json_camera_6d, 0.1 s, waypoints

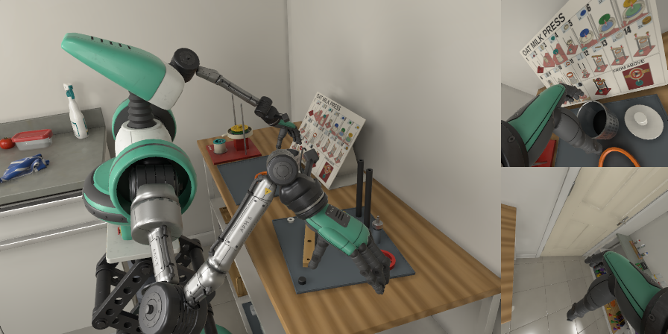R 166 179 713, 8 89 44, 91 12 -39, 96, tips 15 -12 123, 21 106 124, 4 106 125, -13 107 122, -28 104 102. L 156 -85 1682, 9 89 45, -77 35 -53, 96, tips 15 13 122, 21 -107 124, 4 -108 125, -13 -108 121, -28 -105 102. Base. Camera 816, -8 -89 -44
{"right": {"position": [0.166, 0.179, 0.713], "rotation": [0.400, -0.434, 0.807, 0.913, 0.115, -0.390], "gripper": 0.096, "thumb": [0.015, -0.012, 0.123], "index": [0.021, 0.106, 0.124], "middle": [0.004, 0.106, 0.125], "ring": [-0.013, 0.107, 0.122], "little": [-0.028, 0.104, 0.102]}, "left": {"position": [0.156, -0.085, 1.682], "rotation": [0.627, 0.300, -0.719, -0.774, 0.346, -0.531], "gripper": 0.096, "thumb": [0.015, 0.013, 0.122], "index": [0.021, -0.107, 0.124], "middle": [0.004, -0.108, 0.125], "ring": [-0.013, -0.108, 0.121], "little": [-0.028, -0.105, 0.102]}, "base": [0.000, 0.000, 0.000]}

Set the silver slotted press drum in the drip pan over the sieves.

{"right": {"position": [0.166, 0.179, 0.713], "rotation": [0.389, -0.438, 0.810, 0.918, 0.111, -0.381], "gripper": 0.096, "thumb": [0.015, -0.012, 0.123], "index": [0.021, 0.106, 0.124], "middle": [0.004, 0.106, 0.125], "ring": [-0.013, 0.107, 0.122], "little": [-0.028, 0.104, 0.102]}, "left": {"position": [0.158, -0.068, 1.699], "rotation": [0.626, 0.305, -0.718, -0.775, 0.347, -0.529], "gripper": 0.096, "thumb": [0.015, 0.013, 0.122], "index": [0.021, -0.108, 0.123], "middle": [0.004, -0.108, 0.125], "ring": [-0.012, -0.108, 0.121], "little": [-0.028, -0.104, 0.102]}, "base": [0.000, 0.000, 0.000]}
